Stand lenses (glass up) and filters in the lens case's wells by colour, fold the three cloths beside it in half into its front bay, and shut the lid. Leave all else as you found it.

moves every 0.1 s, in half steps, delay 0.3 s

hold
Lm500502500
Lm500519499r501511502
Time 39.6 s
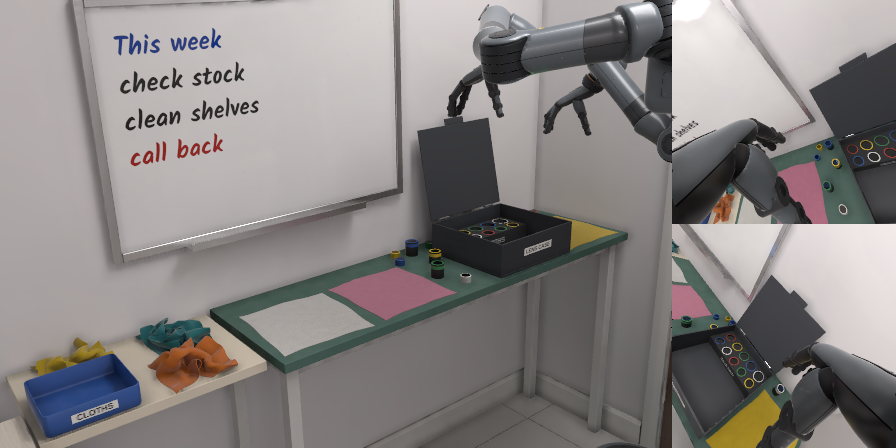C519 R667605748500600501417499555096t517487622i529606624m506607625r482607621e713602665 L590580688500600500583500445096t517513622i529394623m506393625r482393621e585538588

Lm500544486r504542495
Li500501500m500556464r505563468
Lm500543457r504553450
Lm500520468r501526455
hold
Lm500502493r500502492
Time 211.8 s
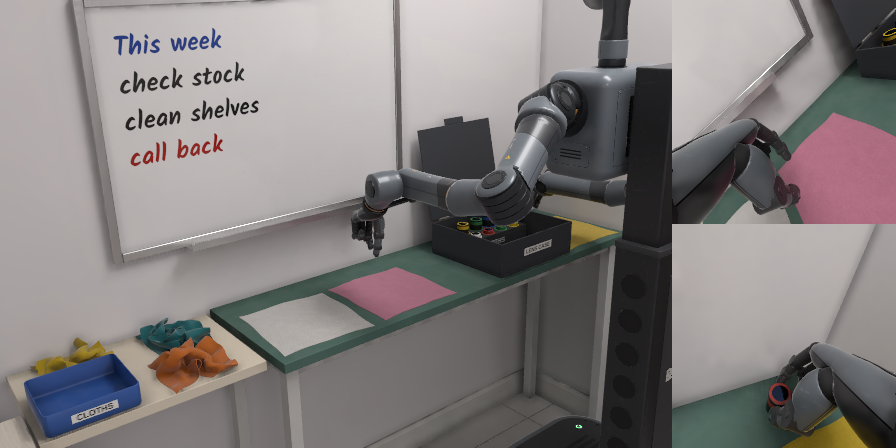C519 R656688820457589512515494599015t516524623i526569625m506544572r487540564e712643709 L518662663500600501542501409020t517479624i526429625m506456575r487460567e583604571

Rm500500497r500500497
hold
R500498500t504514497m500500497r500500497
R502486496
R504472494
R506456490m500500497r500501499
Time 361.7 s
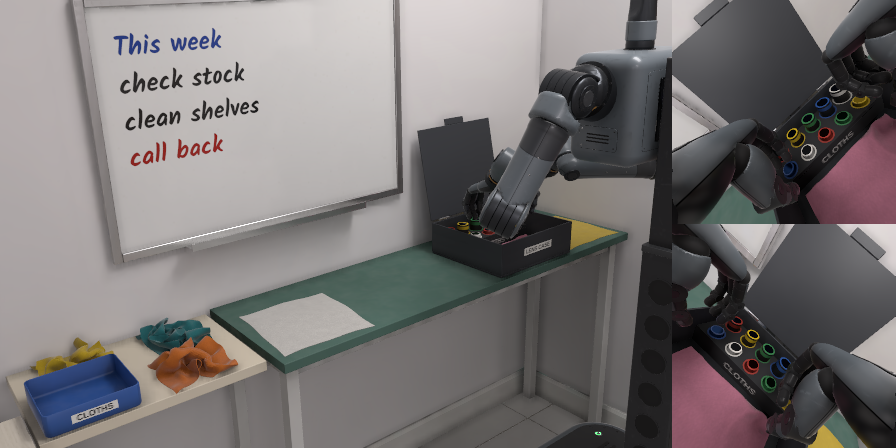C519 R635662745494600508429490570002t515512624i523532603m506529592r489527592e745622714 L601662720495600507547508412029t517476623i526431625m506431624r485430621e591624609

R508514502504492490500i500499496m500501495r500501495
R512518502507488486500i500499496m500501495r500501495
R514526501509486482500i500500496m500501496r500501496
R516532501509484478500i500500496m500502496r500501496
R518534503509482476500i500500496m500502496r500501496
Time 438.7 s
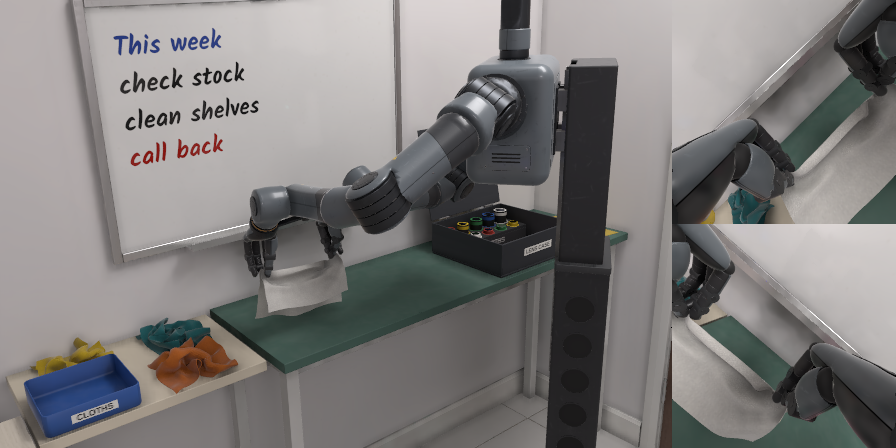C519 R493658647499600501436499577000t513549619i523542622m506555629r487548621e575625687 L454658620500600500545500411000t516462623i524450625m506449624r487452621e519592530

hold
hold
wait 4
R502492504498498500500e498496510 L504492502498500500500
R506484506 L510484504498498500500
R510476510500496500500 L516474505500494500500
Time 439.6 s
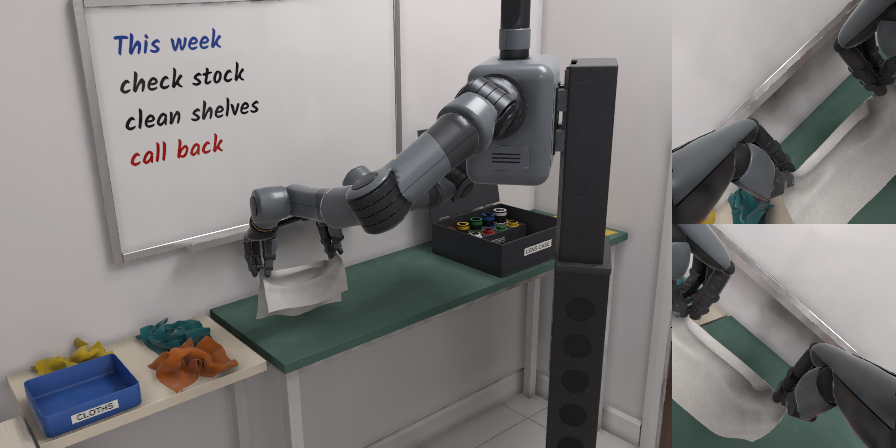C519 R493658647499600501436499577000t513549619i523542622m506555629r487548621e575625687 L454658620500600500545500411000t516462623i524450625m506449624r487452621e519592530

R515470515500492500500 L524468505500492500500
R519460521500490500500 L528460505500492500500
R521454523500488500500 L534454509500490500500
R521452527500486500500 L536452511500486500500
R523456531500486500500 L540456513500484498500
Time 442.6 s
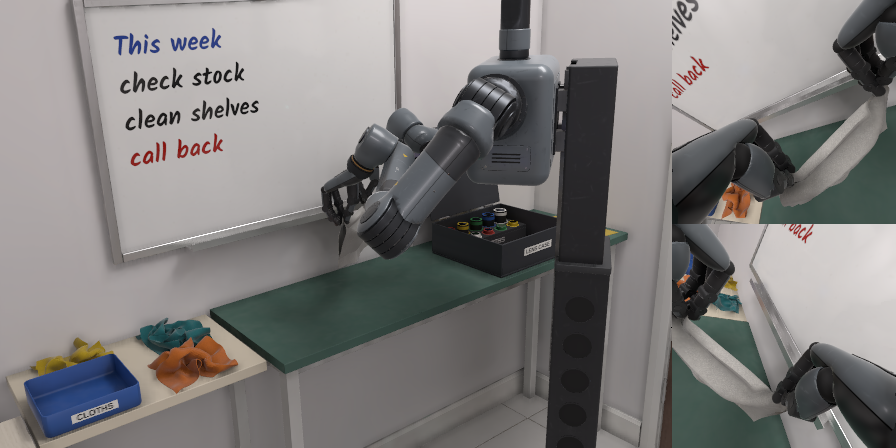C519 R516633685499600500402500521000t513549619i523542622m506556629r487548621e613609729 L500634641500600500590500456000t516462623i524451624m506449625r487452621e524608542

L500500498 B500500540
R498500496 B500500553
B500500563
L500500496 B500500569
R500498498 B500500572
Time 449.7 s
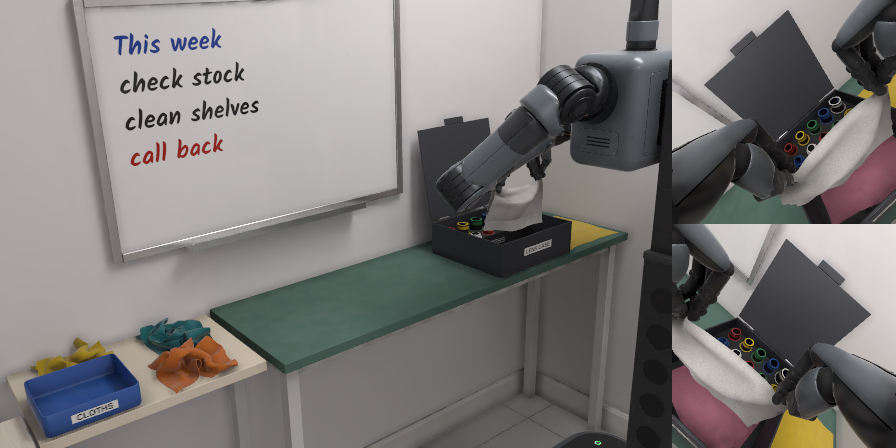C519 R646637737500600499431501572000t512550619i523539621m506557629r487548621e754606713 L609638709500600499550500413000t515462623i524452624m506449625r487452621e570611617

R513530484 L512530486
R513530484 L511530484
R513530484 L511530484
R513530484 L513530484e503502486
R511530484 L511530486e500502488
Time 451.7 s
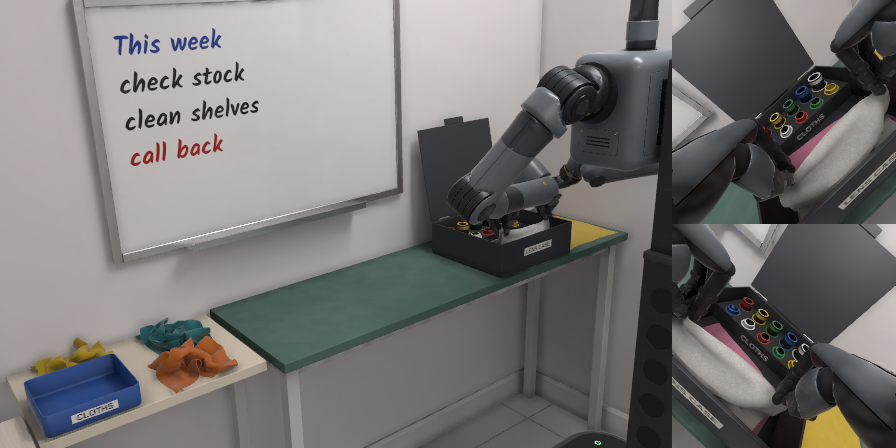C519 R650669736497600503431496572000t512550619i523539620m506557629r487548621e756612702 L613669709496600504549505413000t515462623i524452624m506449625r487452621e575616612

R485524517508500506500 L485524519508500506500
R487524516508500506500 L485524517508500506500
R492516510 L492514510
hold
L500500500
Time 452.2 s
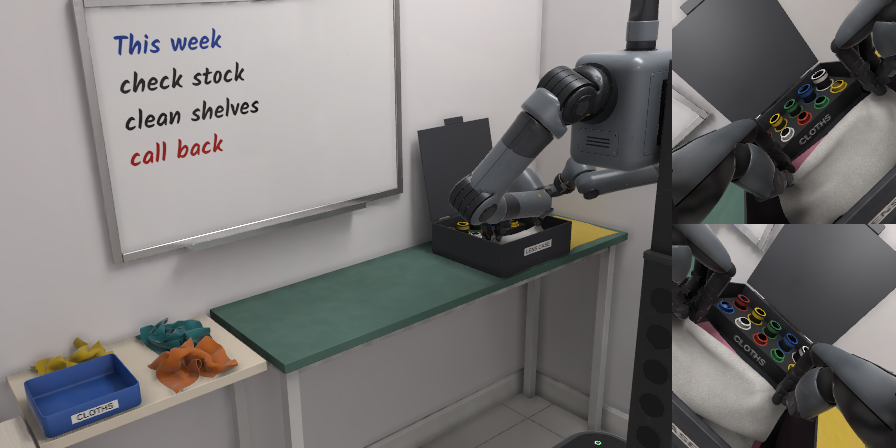C519 R646675742493599510431488572000t512550619i523539620m506557629r487548621e753616700 L609676714491599510549513414000t515462623i524452624m506449625r487452621e576617613

hold
hold
R498500504502500502500 L498500502502498500500
R496500506 L496502506504498500500
R494500508504500502500 L494502510504500502500
R492500512506500504500 L490502512506500504500
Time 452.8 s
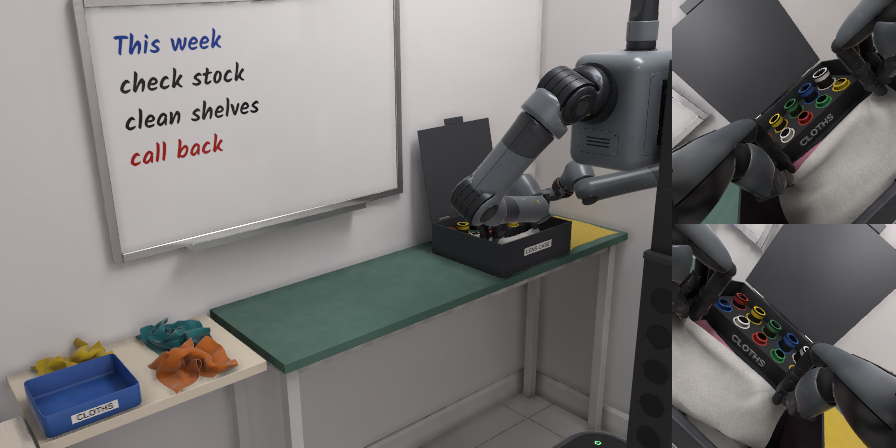C519 R645676743491599512432485572000t512550619i523539620m506557629r487548621e752616699 L607677716490599512549515414000t515462623i524452624m506449625r487452621e576618613

R489502516506500504500 L487502516506500504500
R487504518508500504500 L487502518508502506500
R485504517510500506500 L487502520510502506500
R487504518510500508500 L487504518510500506500e500498510
R487504518510500508500 L485504517510500506500
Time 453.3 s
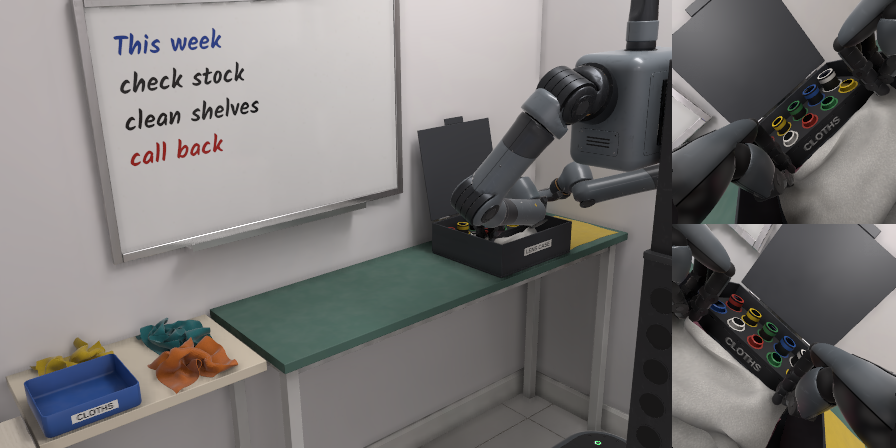C519 R642677747488598516432480571000t512550619i523539620m506557629r487548621e750618698 L605678719487598517548521415000t515462623i524452624m506449625r487452621e577618614

R487506518510500506500 L487506516508500506500
R494512508508500506500 L494514508508500506500
R502518500 L500520498506500504500
R506522492504500502500 L504522492504500502500
R506522490 L506522492
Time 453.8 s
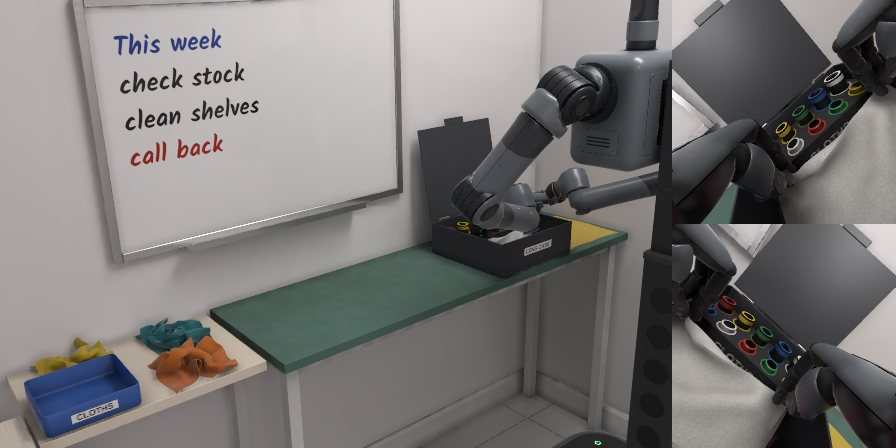C519 R639678751482595524434470568000t512550619i523539620m506557629r487548621e747621695 L601679724481595525546531417000t515462623i524452624m506449625r487452621e578618616

R504522492 L506520492
R504518496 L504516494
R504512496 L502512498
R502508496 L500510498
hold
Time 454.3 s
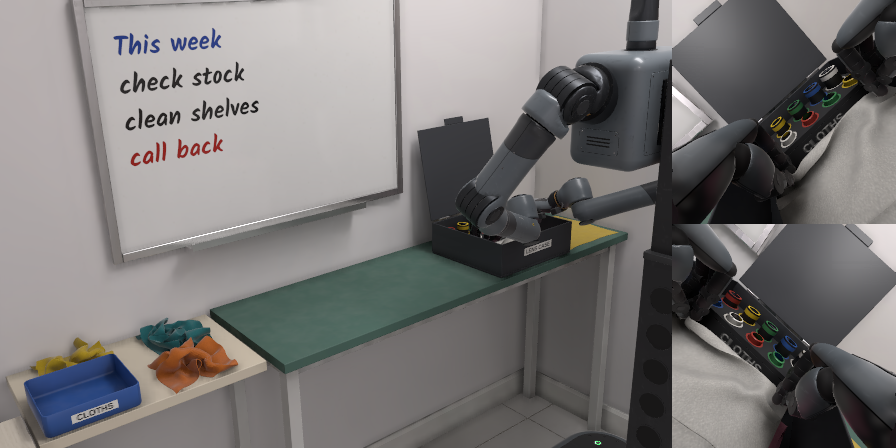C519 R641684750481595526434468568000t512550619i523539620m506557629r487548621e746623690 L603685722480594526546533417000t515462623i524452624m506449625r487452621e580620615

hold
L500500500
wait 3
R500500500t509520489i499492495m500482490r500502501 Lt506468484i499518490m500510494r500498500
Rt505503498i501508503m500496496r499509501 Lt503485494i500500499m500499498r499492500
Rt504483503i502521504m500509497r499516501 Lt502505500i501487501m500488500r498482500
Rt503475505i502524504m500511496r498518500 Lt502514501i502482501m500483501r498478502
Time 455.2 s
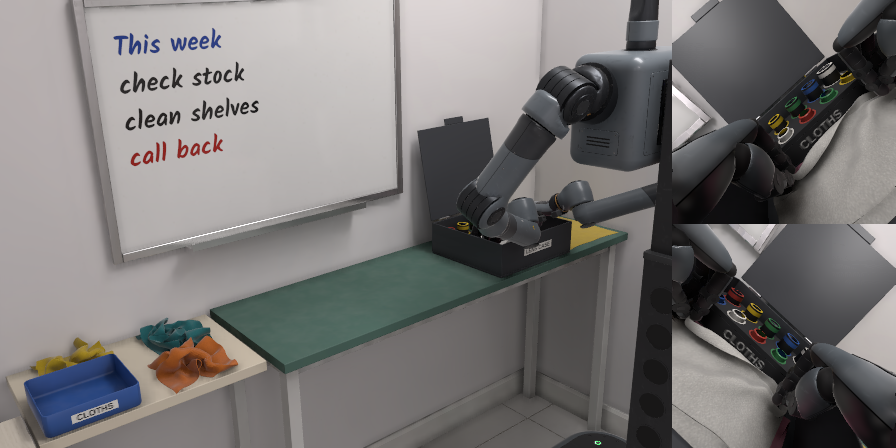C519 R641685749481595526434468568000t512550619i523539620m506557629r487548621e746624689 L603686722480594526546533417000t515462623i524452624m506449625r487452621e580620615

Rt504472505m500513496 Lt502517501i502481500m500484500r499486500
R500500500t505481504i501516503m500507499r499507499 Lt500512501i501488500m500491500
Rt502494501i501508501m500502500 Lt500504500i500496499m500498499
Rt501500500i500505500 Li500501500
Lm500501500
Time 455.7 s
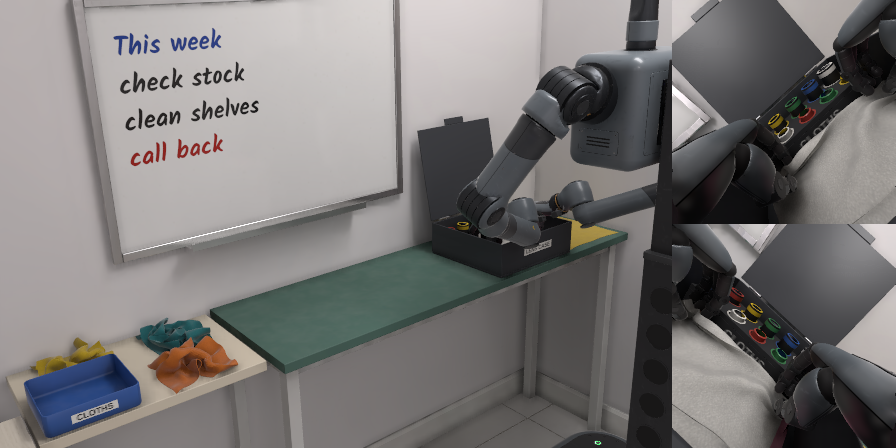C519 R641685749481595526434468568022t515527623i525563625m506568624r486567621e746624689 L603686722480594526546533417025t517474623i525432625m506432625r485431622e580620615

hold
hold
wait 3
R500492500498500500500 L502492500
R500484500 L502482500498500500500
R500476498498500500500 L500474498e488492502
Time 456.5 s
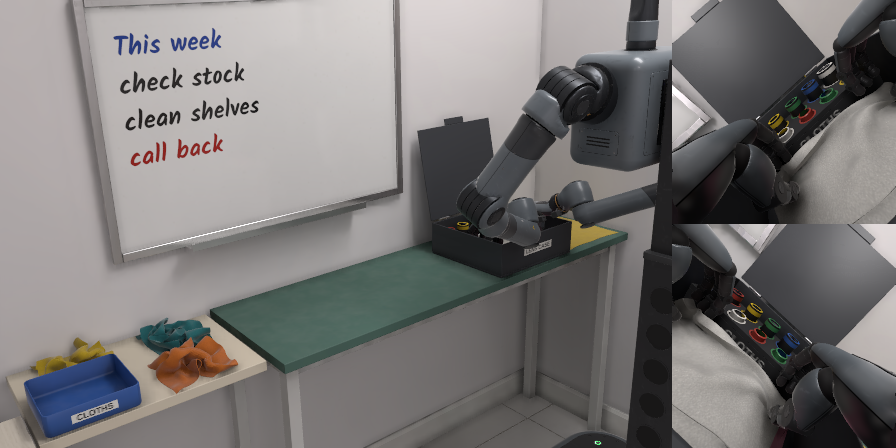C519 R641685749481595526434468568027t517525624i526569625m506569625r485569621e746624689 L603686722480594526546533417028t517475623i525432625m506432625r485431621e580620615

R500468498496500498500 L500468498496498498500
R498458502494500494500e512478542 L500458498494498496500
R496452502490498492500 L500450498490496494500
R494448502486496491500 L498448496488496492500
R492448502484494489500 L496448496486496489500
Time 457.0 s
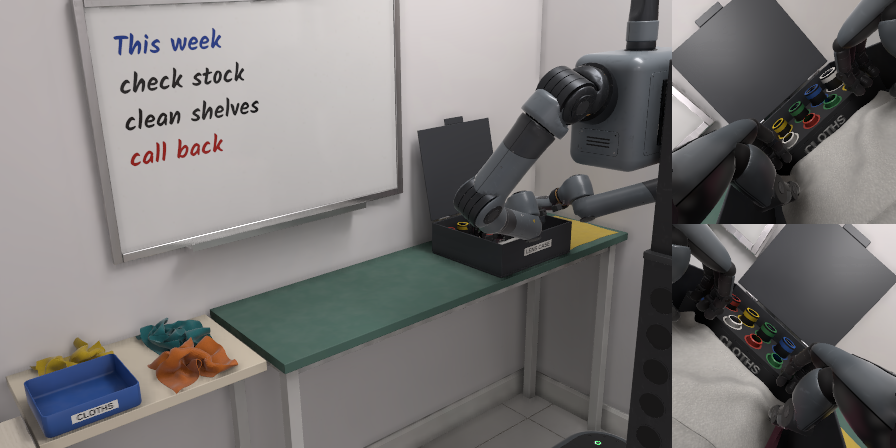C519 R641678749483596523434471569027t517525624i526569625m506569625r485569621e749620694 L603679721482595523547529417028t517475623i525432625m506432624r485431621e578618615

R490448502486494488500 L496448494484496487500
R492450502486494488500 L498450496484494487500e484486513
R494456500486496489500 L498456496486496491500
R494462500490496492500 L498464498490498494500
R494472500492498494500 L498472498492498494500
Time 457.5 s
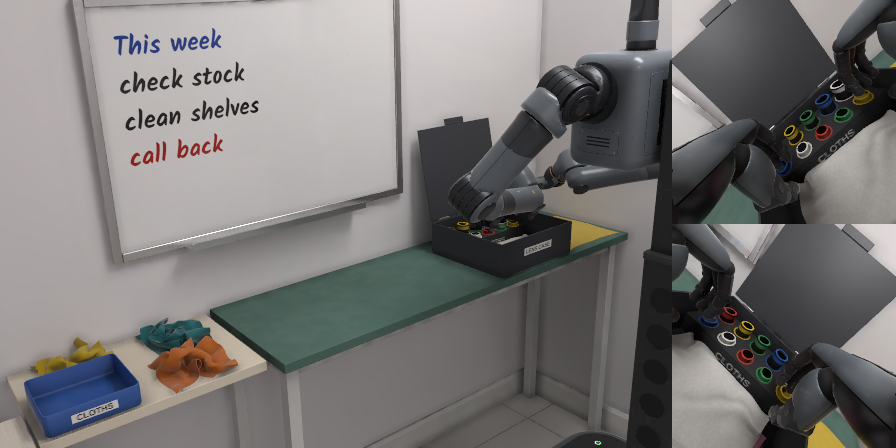C519 R639666749490599511429485569027t517525624i526569625m506569625r485569621e749613709 L603666720490599512552515416028t517475623i525432625m506432624r485431621e574615616

R496480500494498496500 L500480498494498496500
R498488500 L500490498
hold
hold
hold
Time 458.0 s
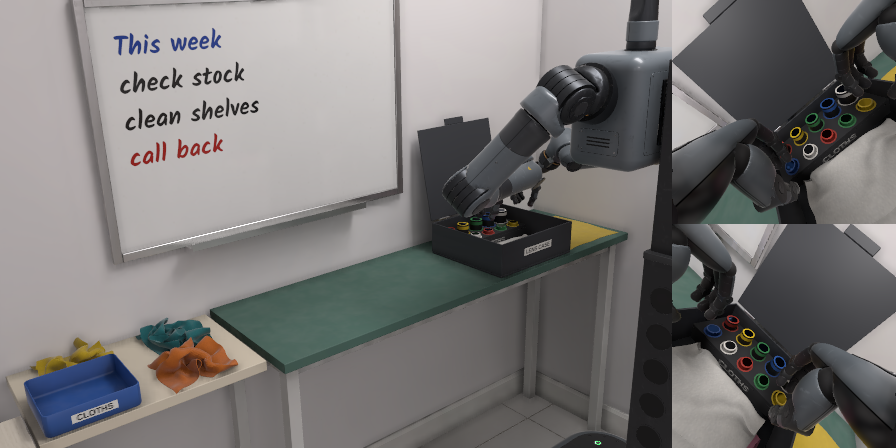C519 R638658749496600503426495567027t517525624i526569625m506569625r485569621e747610715 L603658719495600504555506417028t517475623i525432625m506432624r485431621e573614618

B501500496
B502500486
B504500470
R502502502 L502500502 B507500454
R504502504 B509500442
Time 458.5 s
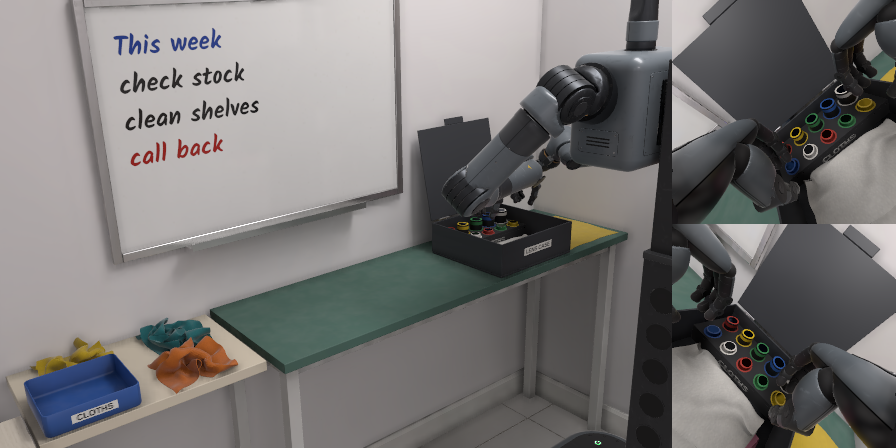C519 R640657750496600504428495569027t517525624i526569625m506569625r485569621e748610714 L604658721495600504553506415028t517475623i525432625m506432624r485431621e572614620

R504500504 L504500504 B511499434
B511499429
R502500498 B512499427
B511499429
B511499434
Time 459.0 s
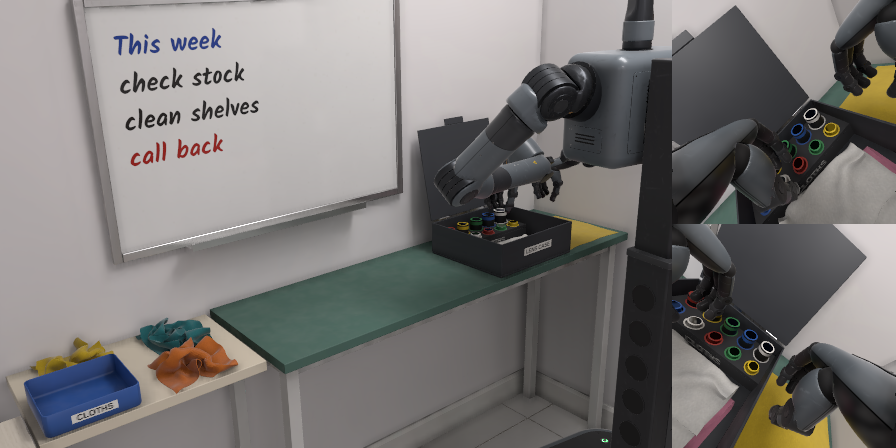C519 R668658760497600504446495584027t517525624i526569625m506569625r485569621e763610701 L626658740496600505532506405028t517475623i525432625m506432624r485431621e571614647

B509499442
R498500500 B507500454
B505500468
L496498498 B503500483
hold
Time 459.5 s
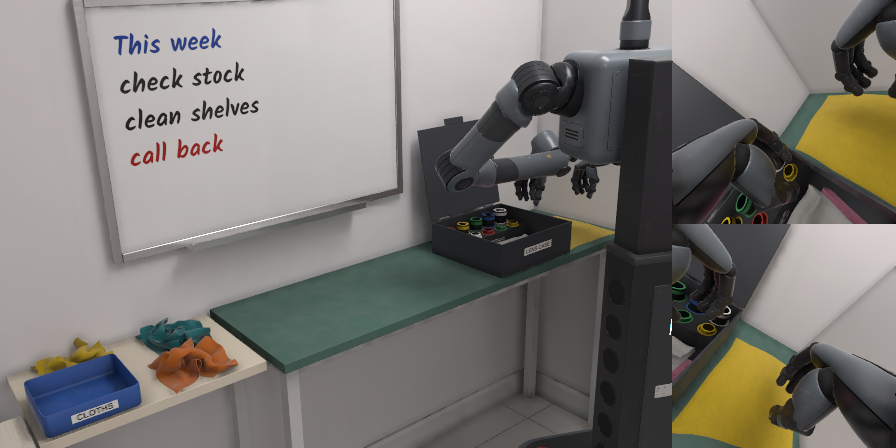C519 R694658763498600505465495594027t517525624i526569625m506569625r485569621e775610684 L649658753497600505511506401028t517475623i525432625m506432624r485431621e576614676

R496498500 L496500498
hold
hold
hold
hold
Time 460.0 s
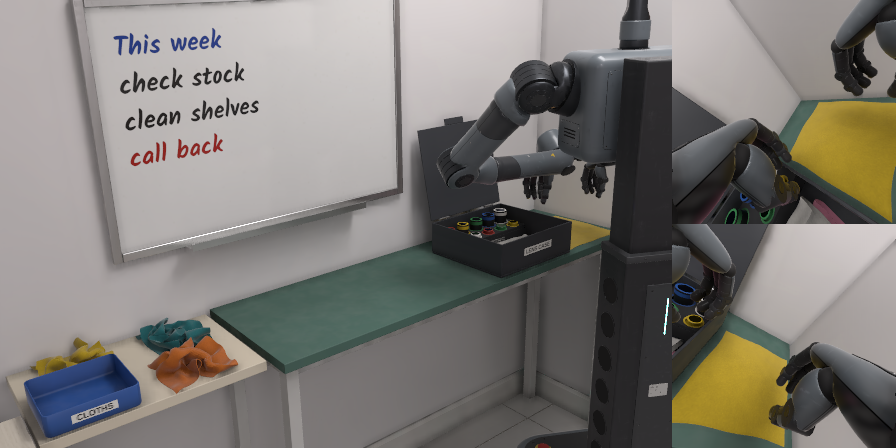C519 R696657763498600505467495594027t517525624i526569625m506569625r485569621e776610682 L651658754498600506509506401028t517475623i525432625m506432624r485431621e577614679

Re483522481
Re465544463
Re454552454
Re448552456
Re442548456
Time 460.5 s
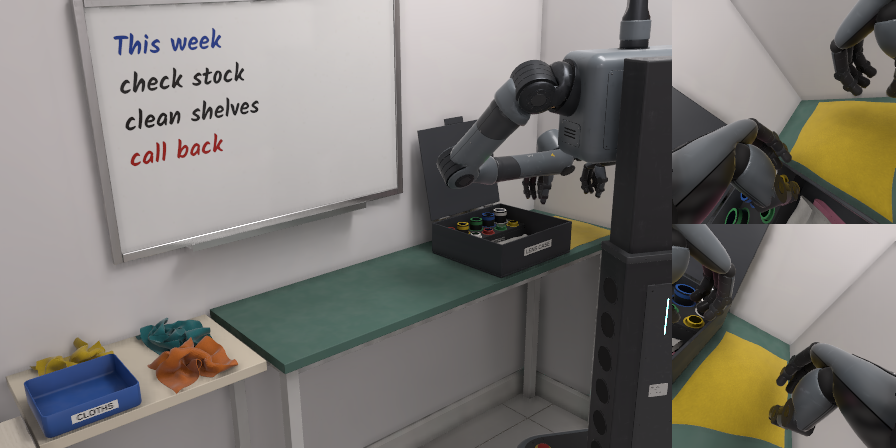C519 R696657763498600505467495594027t517525624i526569625m506569625r485569621e773615678 L651658754498600506509506401028t517475623i525432625m506432624r485431621e576614679

Re437544458
Re433538460
Re433534464
R500500498e455520476
Re482508491
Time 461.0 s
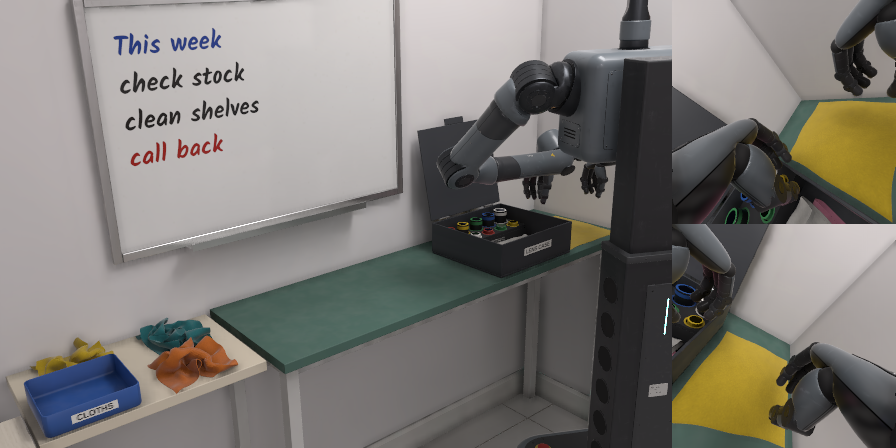C519 R696657763498600505467495594027t517525624i526569625m506569625r485569621e757627667 L651658754498600506509506401028t517475623i525432625m506432624r485431621e576614679

hold
hold
hold
R500500506500498500500t500503500i500497500m500497500r500498500 L502500502500498500500t500498500i500504500m500503500r500503500
R501502514500496498500t500504499m500499499r500496500 L504500506500496500500t500495500m500505500r500505500
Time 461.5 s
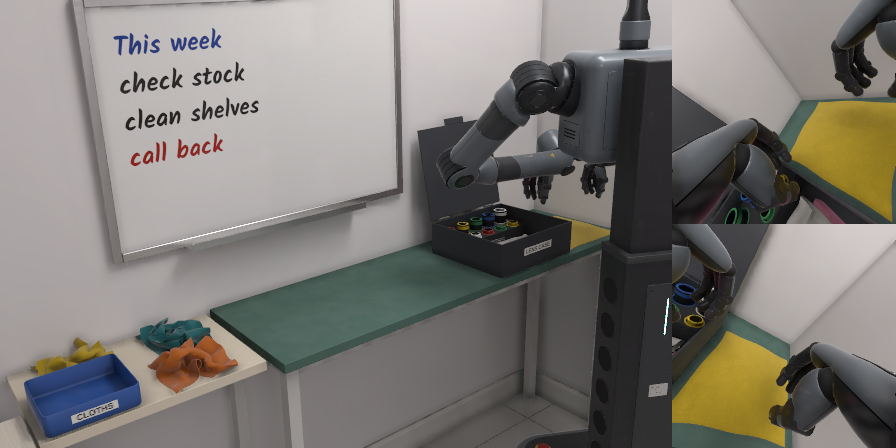C519 R696657763498600505467495594027t517525624i526569625m506569625r485569621e751630664 L651658754498600506509506401028t517475623i525432625m506432624r485431621e576614679

R503502524500492498500t501514497i499492498m500496499 L508502512498494500500i500504500m500504500
R503504530500490498500t500501500i500499500m500499500r500497500 L509504516498492498500i500503499m500501499
R501504538498488496500t501508498i500495498m500497499 L513502520498488498500t500491498i499506498m500502499
R502504544498486496500t499495502i500501501m500499501 L513502522498486498500t499500500i500501500m500501500
R502502548500484496500t500502500i500498500m500499500 L515504525498488498500t500496499i500502500m500502500
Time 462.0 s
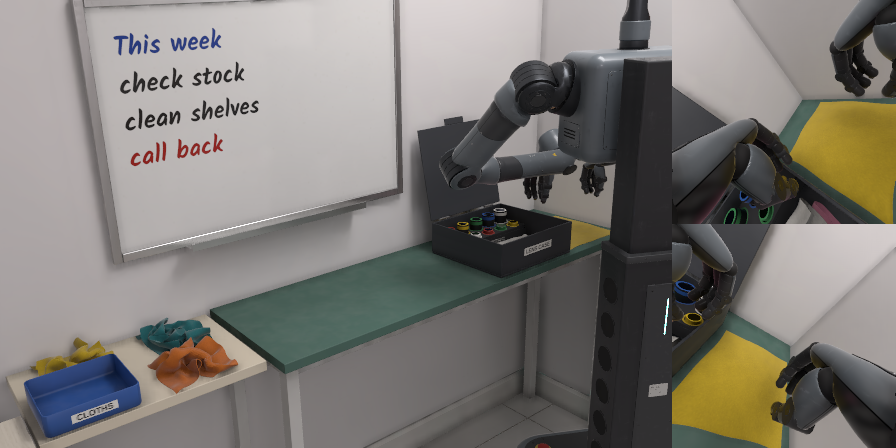C519 R696658768499600505462495592014t517534622i525563624m506565624r486565621e752629669 L652659756498600505514505401019t517471623i525436625m506436624r486436621e579615681

R502504548500484496500t501509497i500495499m500497499 L515504525498488498500t500504501i500497501m500499501
R502506546500484496500t500498500i500501500m500499500 L515506525498486498500
R500508544500484496500 L513508524498486498500t500503501
R498514544502486494500m500501501 L513512524498486500500
R496520542502486494500 L511518524500488500500
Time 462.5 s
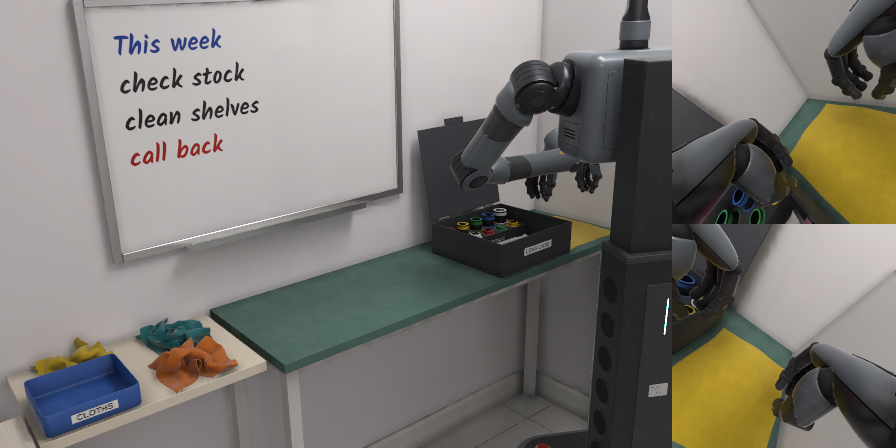C519 R697659780503600504449498586007t518538621i525560623m506563624r486564621e753626682 L656660762500600502526502403016t517469623i525437624m506436625r486436621e588617686

R495526536500488496500t500499501 L505526520500490498500
R493528532500492498500 L501530516498492498500
R491528526502494498500 L498528512498494500500
R491524520502494498500 L498524510500496500500e506498504
R495520514502496498500 L498518506e502498504
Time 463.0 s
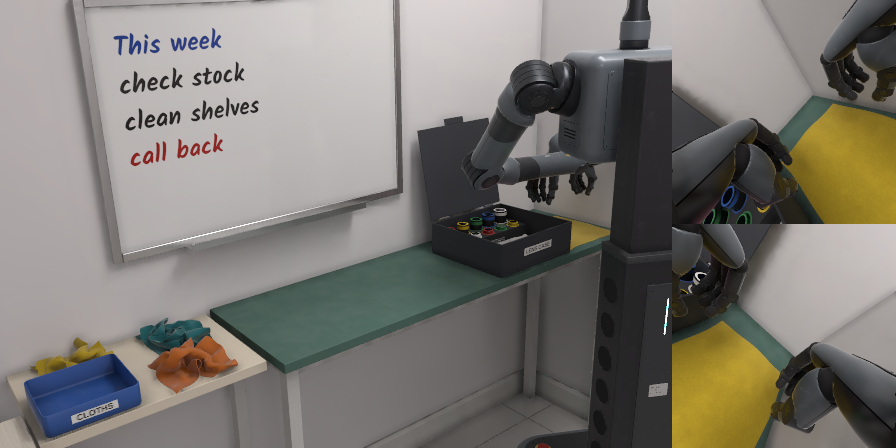C519 R696666792507600505439500579018t517530624i525564624m506564624r486564621e751623693 L658666769500600500537500407018t517471624i525436625m506436625r486436621e595618689

R498514510502498498500 L500512504500498500500e502498502
R498508504 L500506502500498500500
L500502500
hold
hold
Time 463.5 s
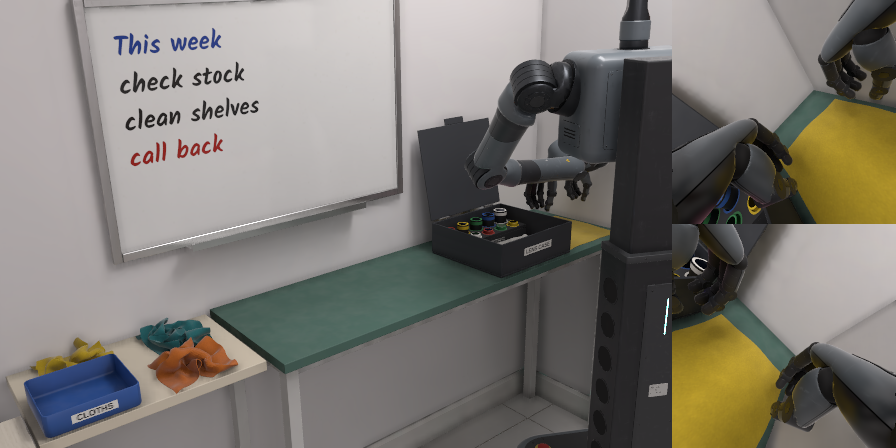C519 R695670795508599506437500577017t517530624i525564624m506564624r486564621e749622696 L658670770500600500539500408018t517471624i525436625m506436625r486436621e597617690

Lt499508500
Lt496523500
Lt495528499
Lt496522499
hold
hold
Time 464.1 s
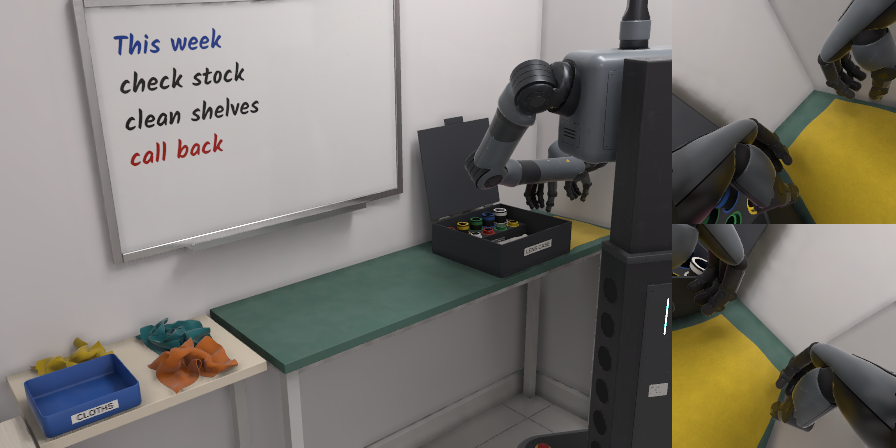C519 R695670795508599506437500577017t517530624i525564624m506564624r486564621e749622696 L658670770500600501539500408036t514489624i525436625m506436625r486436621e597618689

hold
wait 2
Rt497484499
Rt495470499
hold
hold
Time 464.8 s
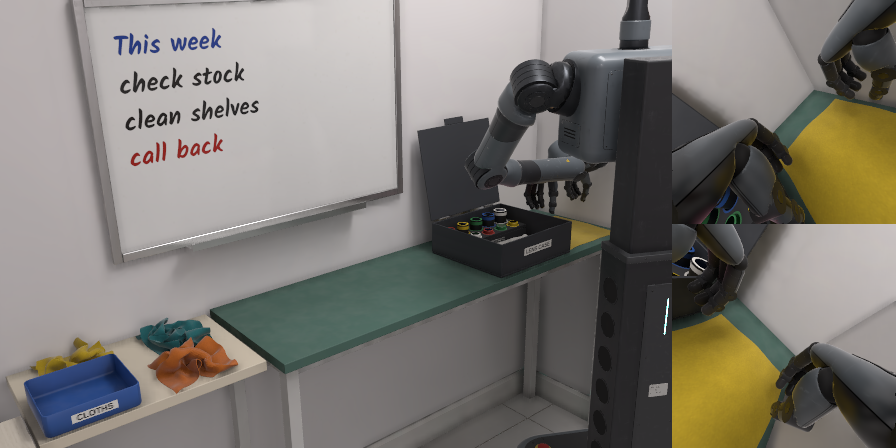C519 R695670795508599506437500577020t517528624i525564624m506564624r486564621e749622696 L658670770500600501539500408047t512500623i525436625m506436625r486436621e597618689

Rt499494500
hold
hold
hold
hold
R500504502 L500504502
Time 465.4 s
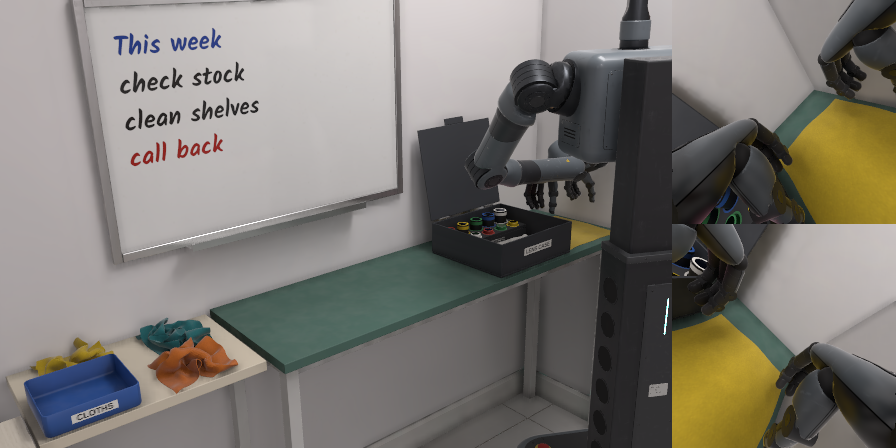C519 R695670795508599506437500577047t512500623i525564624m506564624r486564621e749622696 L658670770500600501539500408047t512500623i525436625m506436625r486436621e597618689

R500510504 L500510504
R498516508500498500500 L500518506
R498520510 L500524508
R498528510 L498530508500500498500
R500534508 L498534508
R500536506 L498538506
R498536504 L500538504
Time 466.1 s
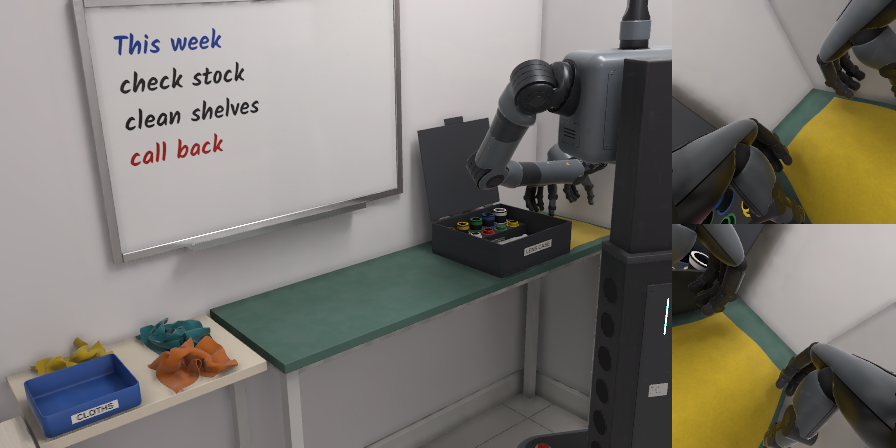C519 R695675797508599506436500577047t512500623i525564624m506564624r486564621e747622697 L658675772501600501539500408047t512500623i525436625m506436625r486436621e598618689

R498536502 L500538502
R498536500 L498536502502500500500
R500532500 L498532500
R500526500 L500526500
R498518500 L500518500
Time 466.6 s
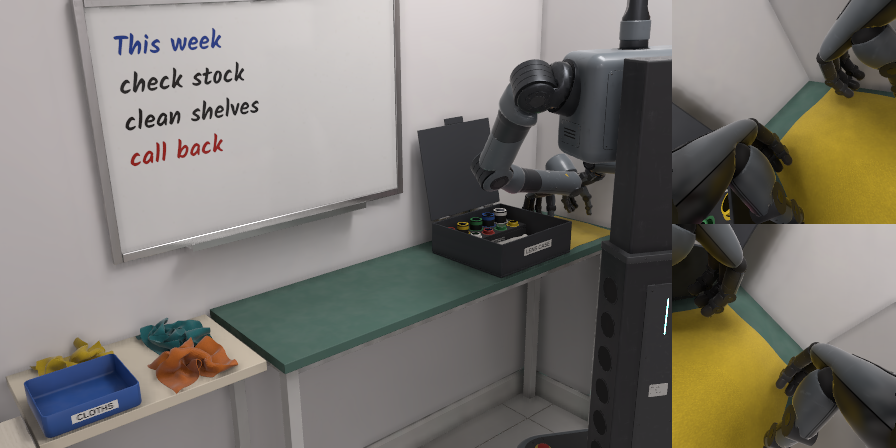C519 R695685798508599506436500577047t512500623i525564624m506564624r486564621e744623698 L657686773501600501539500408047t512500623i525436625m506436625r486436621e601619689

R500512500 L498514500
R500506500 L498508500
hold
hold
hold
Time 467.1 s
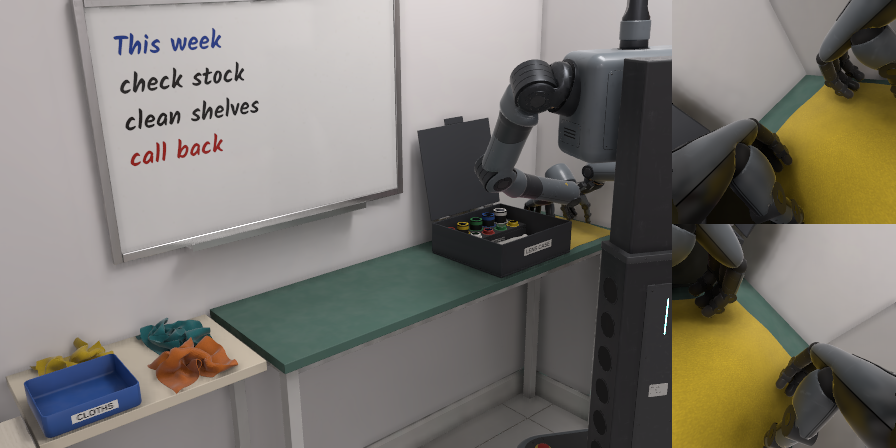C519 R694690798508599506436500577047t512500623i525564624m506564624r486564621e743623698 L657691773501600501539501408047t512500623i525436625m506436625r486436621e603620688

hold
R502506500500500502500 L500506498502500500500e498496504
R502510498500500504500 L502510498e500498502
R502506498500500504500 L502508498502500502500
hold
hold
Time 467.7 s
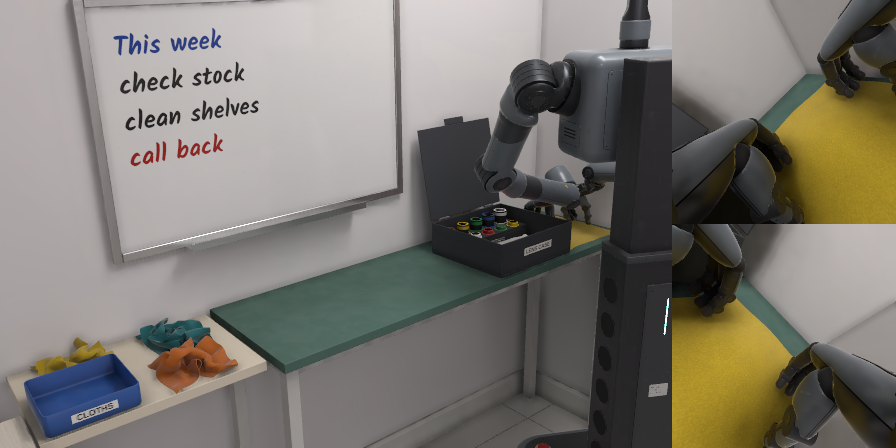C519 R694691798506600506436499577047t512500623i525564624m506564624r486564621e742623698 L657692773501600502539502408047t512500623i525436625m506436625r486436621e603620689

R498500500
hold
R500502500
L500502500
R500504500 L500504500
R500504500 L500504500
